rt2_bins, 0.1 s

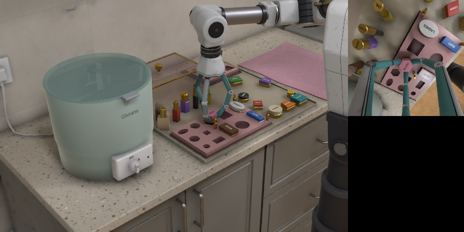R 468 -43 48, 0 0 -100, -99 16 0, 32, tips 0 -22 199, 19 12 199, -19 11 199. Base. Camera -387 1062 879, 58 -63 -51, -75 -66 -4

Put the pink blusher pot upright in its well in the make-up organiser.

0 128 128 126 128 128 128 229 128 128 128 128 128 128 128 128 128 128 128 128
